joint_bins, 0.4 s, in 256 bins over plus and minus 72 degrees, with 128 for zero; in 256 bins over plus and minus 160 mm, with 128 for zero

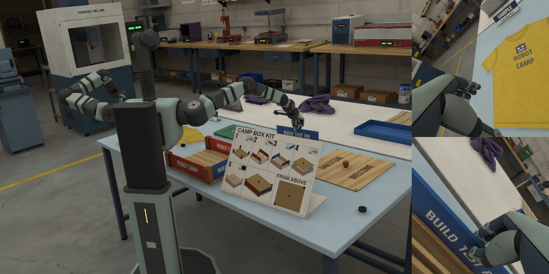R joints 116 40 -27 56 -19 -15 -3, 545 -632 882, 1 0 -100, 88 -48 1, 1, tips 13 30 104, 19 44 105, 5 44 105, -8 34 49. L joints 166 76 44 123 81 -2 -44, 423 364 1061, -1 0 -100, -100 -5 1, 81, tips 13 10 103, 18 -89 104, 3 -89 105, -11 -90 102. Torso joints 707. Base. Camera -1475 -762 1613, 89 30 -34, 28 -96 -10

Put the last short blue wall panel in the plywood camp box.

140 126 122 130 127 120 127 0 128 128 128 128 128 128 128 128 128 128 129 127 128 128 128 128 128 128 128 255 128 128 128 128 128 128 128 128 128 128 128 128 128 128 128 128
